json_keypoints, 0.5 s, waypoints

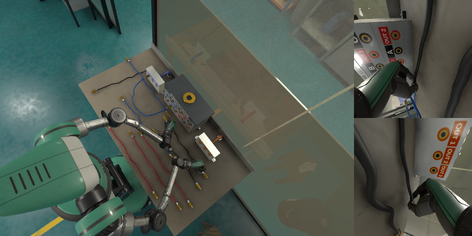R 575 -313 24, 8 -80 -59, 100 10 0, 0, tips 15 38 123, 16 58 125, 7 44 65, -9 41 58, -21 41 52. L 578 104 25, 7 81 -59, -100 8 0, 0, tips 15 -38 123, 16 -58 125, 7 -45 63, -10 -43 56, -22 -42 51. Base. Camera 259 -258 1354, 28 24 -93, 81 -58 9
{"right": {"points": [565.5, -216.1, 94.4, 565.2, -313.6, 23.6, 585.1, -311.6, 23.6], "thumb": [15.3, 37.5, 123.3], "index": [16.0, 58.5, 125.0], "middle": [6.6, 44.2, 64.9], "ring": [-9.4, 40.6, 57.5], "little": [-21.3, 40.9, 52.2]}, "left": {"points": [569.8, 7.6, 95.5, 567.7, 105.2, 25.0, 587.7, 103.6, 25.1], "thumb": [15.4, -37.7, 123.4], "index": [16.3, -58.4, 124.9], "middle": [6.7, -44.7, 63.0], "ring": [-10.4, -42.6, 55.8], "little": [-21.9, -41.6, 51.0]}, "base": [0.0, 0.0, 0.000]}

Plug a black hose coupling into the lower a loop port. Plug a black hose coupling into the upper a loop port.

{"right": {"points": [494.2, -155.8, 169.3, 518.6, -250.0, 98.4, 537.4, -243.0, 98.5], "thumb": [16.3, 45.8, 121.0], "index": [17.0, 49.1, 122.7], "middle": [6.6, 45.0, 62.9], "ring": [-10.4, 42.6, 56.5], "little": [-21.0, 41.0, 52.0]}, "left": {"points": [495.7, 20.5, 168.3, 519.1, 115.6, 98.2, 537.9, 108.8, 98.0], "thumb": [16.3, -45.5, 120.8], "index": [17.8, -49.3, 122.3], "middle": [6.7, -44.7, 64.0], "ring": [-10.4, -42.6, 56.8], "little": [-21.9, -41.6, 52.0]}, "base": [0.0, -0.2, 0.000]}
